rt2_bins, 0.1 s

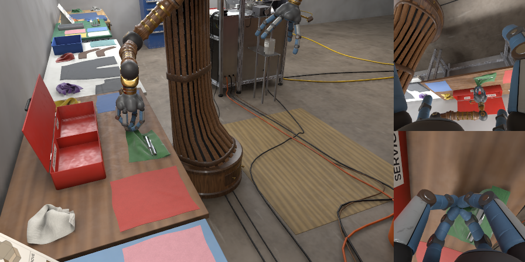R 77 -838 918, -8 -11 -99, 94 32 -11, 7, tips 0 -15 175, 9 -3 172, -2 12 173, -11 1 173. L 561 -263 1241, -29 -18 -94, 94 -22 -25, 195, tips 0 110 179, 146 0 157, 0 -110 179, -146 0 157. Base. Camera 984 -1693 1599, -46 73 -51, 86 51 -3

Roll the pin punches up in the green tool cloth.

0 132 134 132 123 131 122 255 128 128 128 128 128 128 128 128 128 128 128 128 128 128 128 128 128 128 0 128 128 128 128 128 128 128 128 128 128 128 128 128 128 128
